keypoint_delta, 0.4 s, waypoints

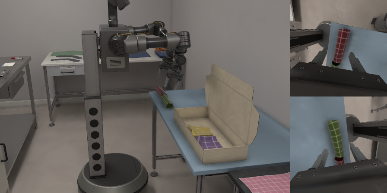R 180 641 1982, -30 95 -7, -93 -31 -21, 70. L 142 636 2211, -29 96 -5, 95 30 13, 68. Base. Camera 776, 0 34 94, 100 1 0

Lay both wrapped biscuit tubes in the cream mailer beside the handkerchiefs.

R519551523464497490480479498 L536551458463499507473477501 B500500499
